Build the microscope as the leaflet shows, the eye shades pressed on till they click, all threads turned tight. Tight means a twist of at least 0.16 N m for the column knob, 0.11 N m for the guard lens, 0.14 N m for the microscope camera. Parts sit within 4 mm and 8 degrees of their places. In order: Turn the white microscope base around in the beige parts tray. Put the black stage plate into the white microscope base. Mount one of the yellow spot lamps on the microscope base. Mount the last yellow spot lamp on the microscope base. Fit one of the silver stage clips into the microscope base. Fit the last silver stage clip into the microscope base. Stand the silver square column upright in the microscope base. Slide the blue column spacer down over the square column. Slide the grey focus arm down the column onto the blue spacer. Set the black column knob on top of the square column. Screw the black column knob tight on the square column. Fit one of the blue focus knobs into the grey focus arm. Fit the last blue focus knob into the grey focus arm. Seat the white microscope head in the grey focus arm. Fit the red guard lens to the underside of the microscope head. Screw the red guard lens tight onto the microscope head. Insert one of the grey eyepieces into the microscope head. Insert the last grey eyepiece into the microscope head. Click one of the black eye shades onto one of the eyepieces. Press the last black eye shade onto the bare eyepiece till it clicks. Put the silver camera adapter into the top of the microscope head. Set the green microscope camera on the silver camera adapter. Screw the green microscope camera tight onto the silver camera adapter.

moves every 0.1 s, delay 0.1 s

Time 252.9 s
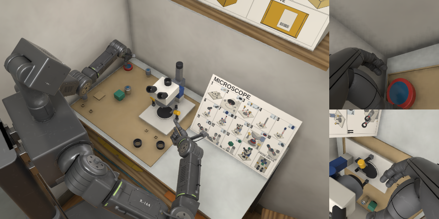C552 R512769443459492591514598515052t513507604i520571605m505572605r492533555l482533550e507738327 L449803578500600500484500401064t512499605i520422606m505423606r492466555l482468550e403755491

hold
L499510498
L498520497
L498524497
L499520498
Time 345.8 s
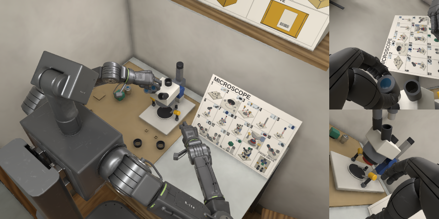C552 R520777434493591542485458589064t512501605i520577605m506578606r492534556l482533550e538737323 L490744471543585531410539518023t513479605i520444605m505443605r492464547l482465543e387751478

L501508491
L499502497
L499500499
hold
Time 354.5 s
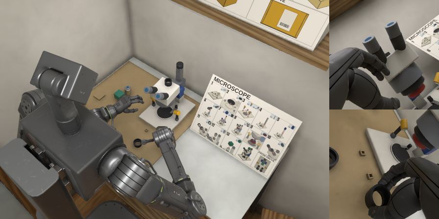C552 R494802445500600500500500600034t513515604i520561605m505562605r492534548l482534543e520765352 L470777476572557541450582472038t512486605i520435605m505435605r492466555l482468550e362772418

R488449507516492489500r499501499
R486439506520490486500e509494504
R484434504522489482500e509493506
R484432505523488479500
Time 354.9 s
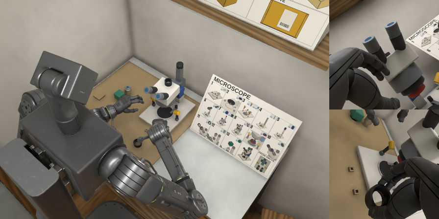C552 R492787448510598516492485598034t513515604i520561605m505562605r492535547l482535543e521764352 L470777476572557541451582472038t512486605i520435605m505435605r492466555l482468550e362772418

R486432508522488476500
R489435513521488474500
R494440521518489474500
R499449527515490476500
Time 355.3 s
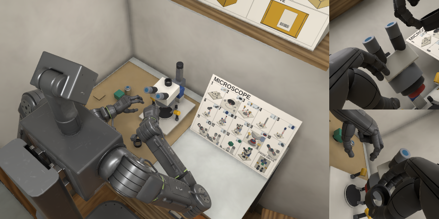C552 R488764452531585543471465589034t513515604i520561605m505562605r491535547l482535543e524761357 L470777476572557541451582472038t512486605i520435605m505435605r492466555l482468550e362772418

R503461529511492481500
R505473525507494487500
R503485516503497493500
hold
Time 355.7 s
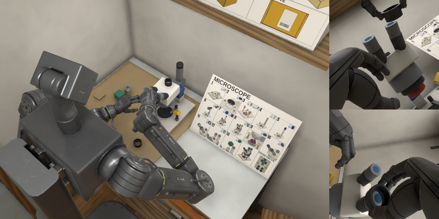C552 R489749462544568558453462580034t513515604i520561605m505562605r491535547l482535543e527756368 L470777477572557541450582472038t512486605i520435605m505435605r492466555l482468550e362772418

R500498501
hold
hold
R500500500501500500500
R501502501501500499500
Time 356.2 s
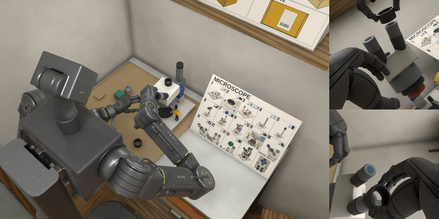C552 R489747464546567559452463579034t513515604i520561605m505562605r491535547l482535543e528755370 L470777476572557541451582472038t512486605i520435605m505435605r492466555l482468550e362772418

R501504502
R502505502
R502505503
R503504503
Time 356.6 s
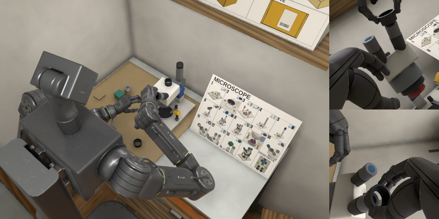C552 R490748465546566559451463579034t513515604i520561605m505562605r491535547l482535543e528755370 L470777476572557541450582472038t512486605i520435605m505435605r492466555l482468550e362772418

R503504503
R503504502
R502504502
R502503502
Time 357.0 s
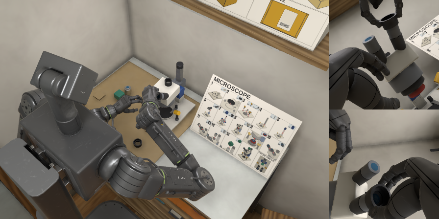C552 R491750466546566559451463579034t513515604i520561605m505562605r491535547l482535543e528756369 L470777476572557541450582472038t512486605i520435605m505435605r492466555l482468550e362772418

hold
L500500500
hold
hold
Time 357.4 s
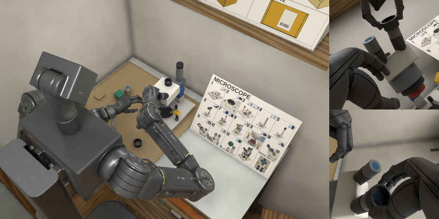C552 R491750467546566560451463579034t513515604i520561605m505562605r491535547l482535543e528756369 L470777476572557541451582472038t512486605i520435605m505435605r492466555l482468550e362772418

hold
R501502501t504537486i498481495m500483494r500501500
R502504503t506548475i498474491m499476490
R503505504t506548473i498474490m499476489
R504506505t506549472i497472489m499474488
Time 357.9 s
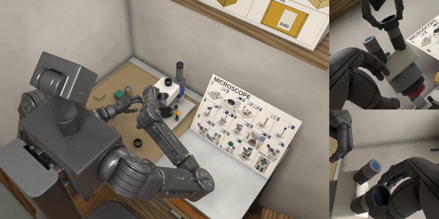C552 R491750467546566560451462579032t513516604i522560605m504562605r491536547l482535543e528756369 L470777476572557541451582472038t512486605i520435605m505435605r492466555l482468550e362772418

R504506505
R505507506t509549472
hold
R506507506
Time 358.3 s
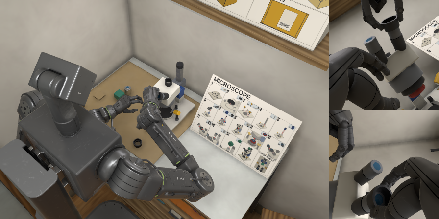C552 R491751467546566560451462579033t511515604i515560605m507561604r491536547l482535543e527756369 L470777476572557541451583472038t512486605i520435605m505435605r492466555l482468550e362772418

R506507506
R506508507
R506508507
R507508507
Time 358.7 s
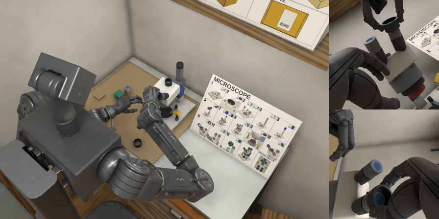C552 R491751467546565560451462579033t511515604i515560605m507561604r491536547l482535543e527756369 L470776476572556541451583473038t512486605i520435605m505435605r492466555l482468550e362772418

R507508507
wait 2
R505506506
R504505505500501500500
R501504506500503500500
R499505507500506500500
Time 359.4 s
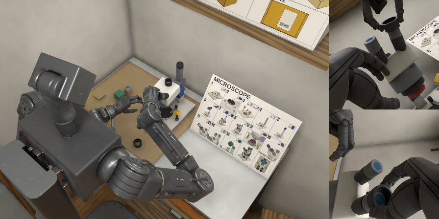C552 R491751467546565560451462579033t512515604i515560605m507561604r491536547l482535543e527756369 L470777476572556541451583472038t512486605i520435605m505435605r492466555l482468550e362772418

R497505508499508500500
R496505508499509500500t506542482i501478493m497481493
R497505507t502516497i501493499m499493498
Rt501500500i500501500m500501500
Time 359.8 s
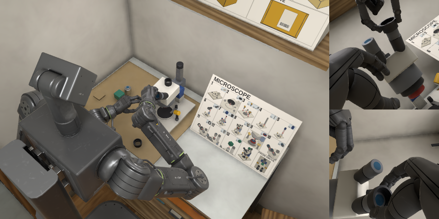C552 R490751468552565555458463583033t510514604i516559605m506560604r491536547l482535543e523758372 L470777476572557541451582472038t512486605i520435605m505435605r492466555l482468550e362772418

R502504505t502500500i499502500m501502500
Rt502500500i499503500m501503500
Rt501499500i499504500m501503500
Rt500495499i500507500m501506500r500499501l500500501
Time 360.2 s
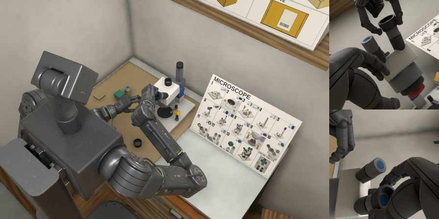C552 R490753470552566554460463584037t511512604i516561605m506563604r491536547l482535543e522759374 L471777477571557541450582472038t512486605i520435605m505435605r492466555l482468550e362772418

Rt501490500i501513501m500511501r500499504l501498502
Rt501492500i502511501m500509501r500499503l500499504
Rt501497500i503506500m499504500r500498504l500499503
R499499498t501502500i502501500m499500500r500499504
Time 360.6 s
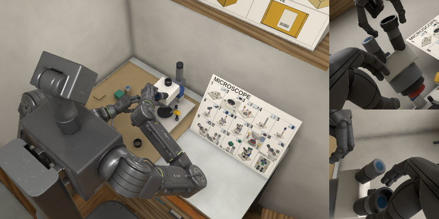C552 R490752470552566554460463584057t512503604i517572606m506573605r492535551l482533546e522759374 L470777477572557541451582472038t512486605i520435605m505435605r492466555l482468550e362772418

R496493493500499500500i502499500r500499504l500500501
R493487487500498500500r500501503l500500501
R492483484500497500500r500500502l500500501
R492484485500497500500l500500501
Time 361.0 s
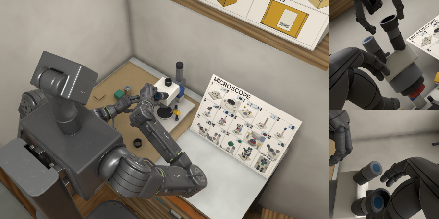C552 R489750468551566555458463583054t513506604i520572606m505572605r492534555l482533547e522759374 L470777477572557541451582472038t512486605i520435605m505435605r492466555l482468550e362772418

R495489489l501500501
Rl501500502
hold
hold
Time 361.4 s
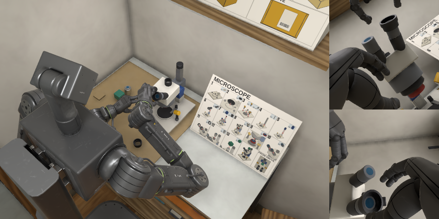C552 R487747464550566556457463582054t513506604i520572606m505572605r492533556l482533549e523758374 L470777477572557541451582472038t512486605i520435605m505435605r492466555l482468550e362772418

R491513493494493504500t500501500m500499500 L499499499494496503500
R482527486488486507500 L499498499487491506500
R477544481481480510500 L498498500479486510500
R478552479478477511500 L497497500474484513500
R480558481474476511500 L494496501472484514500e532510490
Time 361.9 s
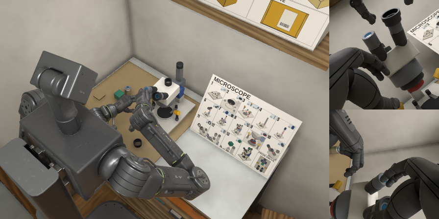C552 R482754461539575554449469580053t513507604i520572606m505572605r492533556l482533550e525758370 L470777477565566539449575458038t512486605i520435605m505435605r492466555l482468550e366774413

R481560483473476510500 L490494502470486514500e523508512
R482560485472477510500 L483493503469489513500e507505536
R482560486471478509500 L476492503469494512500e499501548
R483560486472479509500 L469492503473502510500
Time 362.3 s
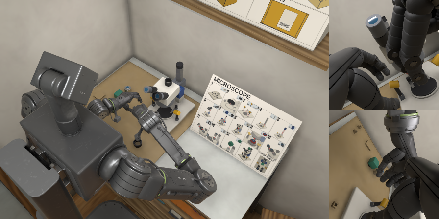C552 R475775455516592536430485570053t513507604i520572606m505572605r492533556l482533550e529755367 L467776477547586521448546428038t512486605i520435605m505435605r492466555l482468550e374777414

R483557487474481508500 L466492502478511507500
R486548489479485506500 L465493501488521503500
R488537491484490504500 L466495500497528500500
R493522494491494503500 L469497500506532497500
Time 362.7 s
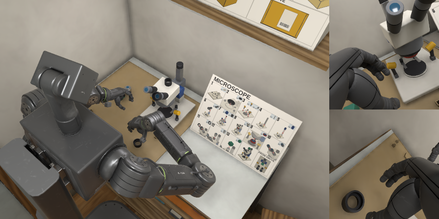C552 R469795450502600508416497555053t513507604i520572606m505572605r492533556l482533550e528754373 L456774477539592493439521424038t512486605i520435605m505435605r492466555l482468550e366773429

L473500500512533496500e447461520
L478502500517533495500e456462517
L483504500520532495500e466466515
L487506500520529495500
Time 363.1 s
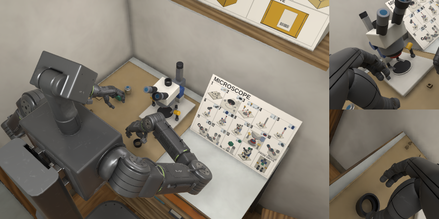C552 R467801448499600500414499550053t513507604i520572606m505572605r492533556l482533550e526755375 L446774477538592489416530455038t512486605i520435605m505435605r492466555l482468550e347760437

L490507500519525495500
L493506500516520496500
L495504499513515497500
hold
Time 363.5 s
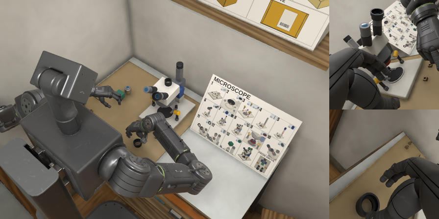C552 R467801448499600500414499550053t513507604i520572606m505572605r492533556l482533550e526755375 L442776478542591497409541491038t512486605i520435605m505435605r492466555l482468550e340752441

hold
L500500499501501500500
hold
hold
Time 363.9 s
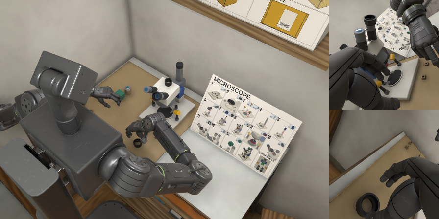C552 R467801448499600500414499550053t513507604i520572606m505572605r492533556l482533550e526755375 L442777478543590500410543501038t512486605i520435605m505435605r492466555l482468550e340751441

R502511499500500499500
R504521499
R504525499
R502521499
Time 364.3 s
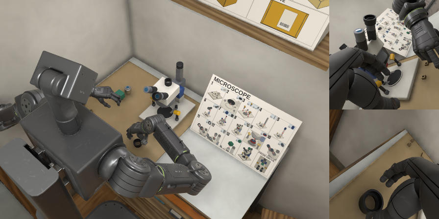C552 R468805448500600499414500550053t513507604i520572606m505572605r492533556l482533550e525755375 L442777478543590500410543501038t512486605i520435605m505435605r492466555l482468550e340751442

R501512499
R500506499
R500501499
Rt500504500i500498500m500497500
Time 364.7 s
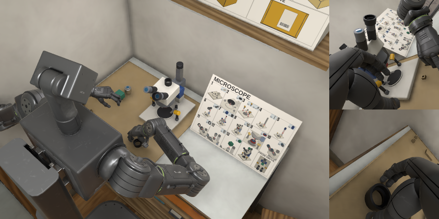C552 R468810448500600499414500550053t513507604i520572606m505572605r492533556l482533550e524757374 L442777478543590500410543501038t512486605i520435605m505435605r492466555l482468550e340751442

Rt500506500i500496500m500495500
Ri500496500
Rt500505500i500496500m500495500
Rt500504500i500495500m500495500
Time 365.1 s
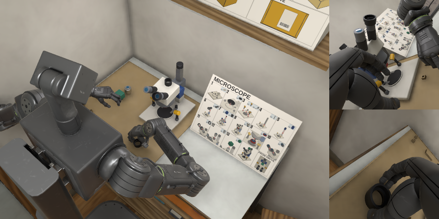C552 R468810449500600500414500550043t513512604i520568606m505567605r492533556l482533550e524757374 L442777478543590500410543501038t512486605i520435605m505435605r492466555l482468550e340751442

Rt500504500i500495500m500495500
Rt500504500i500495500m500495500
Rt499499500i500494500m500501500
Ri500494500m500501500
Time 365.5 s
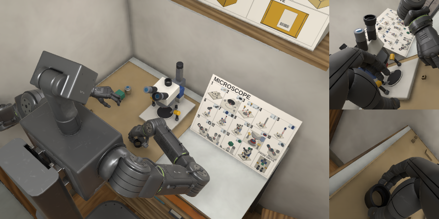C552 R468810449500600500414500550037t513514604i520563606m505563605r492533556l482533550e524757374 L442777478543590500410543501038t512486605i520435605m505435605r492466555l482468550e340751442

Rt500508499i500496499m500496499r500500499
Rt502518497i499494498m500491498r500500498l500500498
Rt502516498i499497499m500493499r500500497
Rt502512498i499496499m500495499
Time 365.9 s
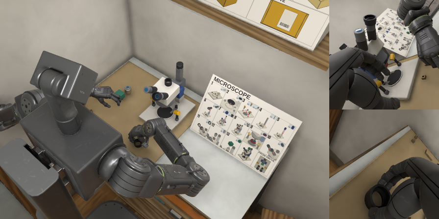C552 R468810449500600500414500550035t513514604i520561605m505562605r492533554l482533549e524757374 L442777478543590500410543501038t512486605i520435605m505435605r492466555l482468550e340751442

Rt501513498i499494499m500494498r500500498l501500498
R500498499t501515497i499492499m500492498r500500498
R500494499r500500498l501500498
R500488499r500500498l500500498
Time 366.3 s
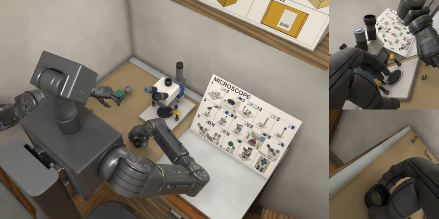C552 R468810449500600499414500550035t513515604i520562606m505563605r492533552l483533547e524757374 L442777478543590500410543501038t512486605i520435605m505435605r492466555l482468550e340751442

R500481499r500500498
R500478499
R500483499r500501498l500501498
R501491499
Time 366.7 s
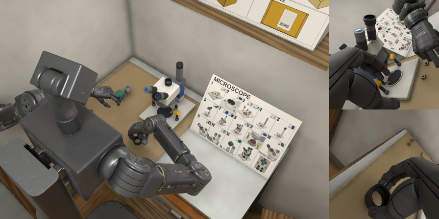C552 R468804449500600500414500551035t513515604i520562606m506563605r492533550l482533545e525756375 L442777478543590500410543501038t512486605i520435605m505435605r492466555l482468550e340751442

hold
hold
R500499498r500501499l500501499
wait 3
Rr499501499
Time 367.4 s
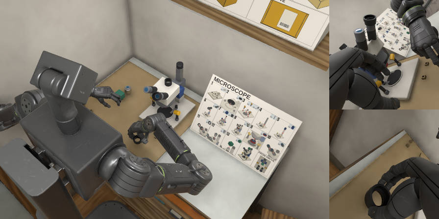C552 R468802448500600500414500550035t513515604i520562606m506563605r492535548l482535543e526755375 L442777478543590500410543501038t512486605i520435605m505435605r492466555l482468550e340751442

R501491502503499497500
R501475508508496493500
R501456513513493487500
R501442515518490482500
R502435515521488479500
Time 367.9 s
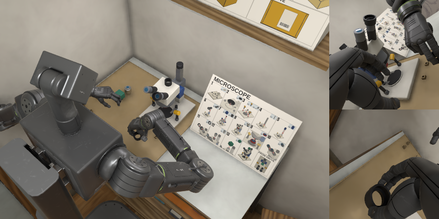C552 R469795451507600507412503547035t513515604i520562606m506563605r491536547l482535542e527752377 L442777478543590500410543501038t512486605i520435605m505435605r492466555l482468550e340751442

R502431514522487477500t500517497i500492498e513463527
R503432515521487477500t501519496i499491498m499491497e515451531 L500499498
R505433518520487477500t501521495i499490498m499490497e515439533
R508438523518487478500t502522494m499489496e512436530
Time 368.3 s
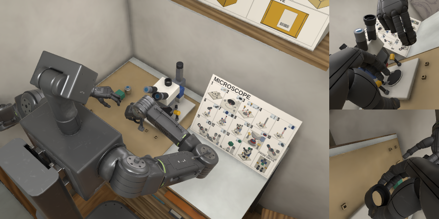C552 R470772457529590533408516536034t513515604i520561605m505563605r491536547l482535542e532740386 L442777478543590500410543501038t512486605i520435605m505435605r492466555l482468550e340751442

R511444529516489480500e505444526
R512455531513491484500i499489498
R512467529509494488500
R509480521505496493500
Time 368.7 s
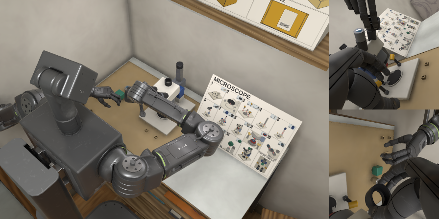C552 R474752468543572554410532529034t513516604i520562606m504562605r491536547l482535542e535721395 L442777478543590500410543501038t512486605i520435605m505435605r492466555l482468550e340751441

R506490512503498496500
R502496504
hold
hold
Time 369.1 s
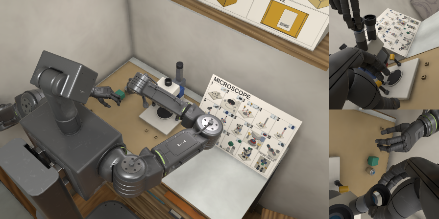C552 R476747474546566559411537527034t513516604i520562606m504562605r491536547l482535542e534717398 L442777478543590500410543501038t512486605i520435605m505435605r492466555l482468550e340751441

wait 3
R502501499499500501500
R503503500
R504504501499499502500
R504504501
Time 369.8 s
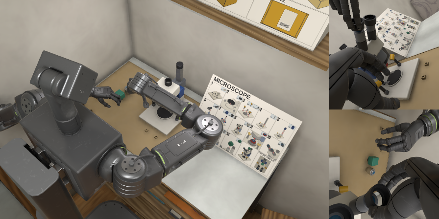C552 R477748474545567559411537527034t513516604i520562606m504562605r491536547l482535542e534717397 L442777478543590500410543501038t512486605i520435605m505435605r492466555l482468550e340751441

R503504502
R503504502500500500500
R503504502
R503504502
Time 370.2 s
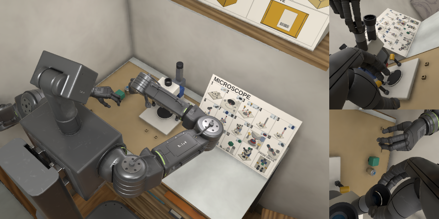C552 R478749475544568559410536526034t513516604i520562606m504562605r491536547l482535542e534718397 L442777478543590500410543501038t512486605i520435605m505435605r492466555l482468550e340751441

R503503502
hold
hold
hold
